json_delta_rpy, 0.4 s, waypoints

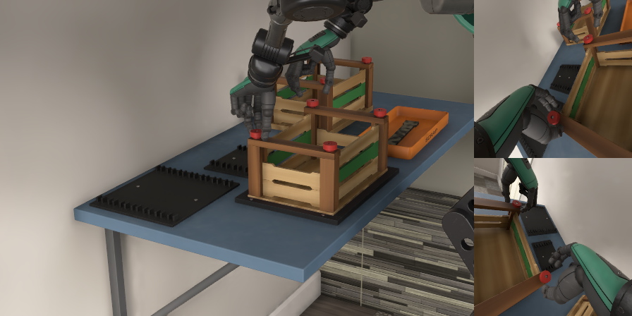R 519 -126 181, -1 0 -100, 78 62 -1, 46, tips 15 16 124, 24 77 126, 6 77 125, -10 40 66, -22 39 59. L 515 117 155, 0 2 -100, -80 60 1, 36, tips 15 -21 124, 24 -72 125, 6 -72 126, -10 -40 66, -21 -39 59. Base. Camera -284 1435 667, 51 -79 -35, -84 -54 -3

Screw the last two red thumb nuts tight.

{"right": {"position": {"x": -0.1, "y": -0.2, "z": -0.1}, "thumb": {"thumb_x": -0.1, "thumb_y": 0.1, "thumb_z": 0.0}, "index": {"index_x": 0.0, "index_y": -0.6, "index_z": 0.0}, "middle": {"middle_x": 0.0, "middle_y": 0.1, "middle_z": 0.0}, "ring": {"ring_x": 0.0, "ring_y": -0.1, "ring_z": 0.0}, "little": {"little_x": 0.2, "little_y": 0.0, "little_z": 0.1}}, "left": {"position": {"x": 1.2, "y": -0.3, "z": 0.1}, "rotation": {"roll": -0.5, "pitch": -0.5, "yaw": 40.2}, "grip": 0.39, "thumb": {"thumb_x": 0.3, "thumb_y": 0.1, "thumb_z": 0.3}, "index": {"index_x": -0.1, "index_y": 0.5, "index_z": -0.2}, "middle": {"middle_x": 0.0, "middle_y": 0.1, "middle_z": -0.2}, "ring": {"ring_x": 0.0, "ring_y": -0.3, "ring_z": -0.2}, "little": {"little_x": -0.6, "little_y": -0.1, "little_z": -0.6}}}
